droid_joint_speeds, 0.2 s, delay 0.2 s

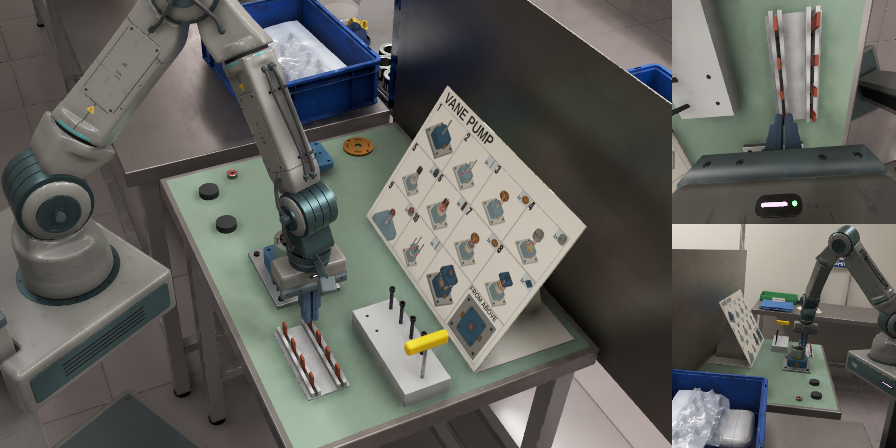R joints 21 37 -44 126 48 35 16, 275 -335 48, 0 0 -100, -90 45 0, 3. Torso joints 509. Base. Camera -439 -954 1047, 60 47 -65, 63 -78 1

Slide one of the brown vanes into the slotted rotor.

[-0.47, -0.40, -0.38, -0.08, -0.63, 0.37, 0.25, 1.00, -0.001, 0.000, 0.000, 0.00]
